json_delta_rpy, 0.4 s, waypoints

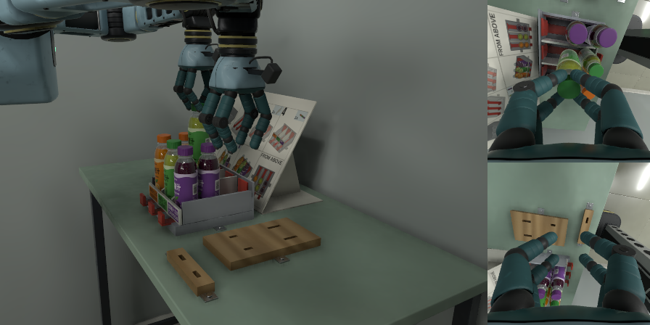R 363 -250 245, 0 1 -100, -99 -17 0, 30, tips 18 -23 131, 19 23 131, -19 23 131, -19 -23 131. L 431 52 261, 0 0 -100, -99 -14 0, 3, tips 19 9 130, 19 -10 130, -19 -13 131, -19 14 131. Base. Camera 37 -835 397, 48 83 -27, 87 -50 1

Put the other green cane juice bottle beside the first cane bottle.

{"right": {"position": {"x": -0.1, "y": 0.0, "z": 0.0}, "rotation": {"roll": -0.1, "pitch": 0.0, "yaw": 0.0}, "grip": 0.26, "index": {"index_x": 0.0, "index_y": 0.1, "index_z": -0.1}, "middle": {"middle_x": 0.0, "middle_y": 0.1, "middle_z": 0.0}, "ring": {"ring_x": 0.0, "ring_y": -0.1, "ring_z": -0.1}}, "left": {"position": {"x": -1.6, "y": -0.7, "z": -24.5}, "rotation": {"roll": 0.8, "pitch": 0.1, "yaw": 0.0}, "grip": 0.00, "thumb": {"thumb_x": -0.6, "thumb_y": -3.4, "thumb_z": -1.4}, "index": {"index_x": 0.0, "index_y": 5.9, "index_z": -2.6}, "middle": {"middle_x": 0.0, "middle_y": 8.2, "middle_z": -3.2}, "ring": {"ring_x": 0.0, "ring_y": -7.9, "ring_z": -3.0}}, "base": {"forward": 0.1, "left": 0.0, "turn_left": 0.0}}
